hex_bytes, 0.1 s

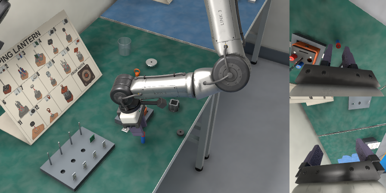R -445 687 726, 0 100 0, 88 0 -47, 94. L -27 977 847, 25 97 -6, -22 0 -97, 30. Base. Camera 1046, -1 70 71, 100 1 0

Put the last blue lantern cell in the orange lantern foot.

8008008008008008000007F2809842800800800AE2800800800
